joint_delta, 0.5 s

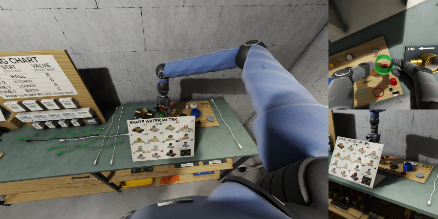R joints 91 37 -109 100 -72 -2 100, 757 -197 118, 0 0 -100, 59 80 0, 44, tips 0 -34 177, 15 32 178, -15 33 178. Torso joints 829. Base. Head -16 46. Camera 136 -28 826, 66 -19 -72, -28 -96 0

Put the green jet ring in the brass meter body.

R489390524372486529488485t500508498i500495499m500493498 B500500500 E501500
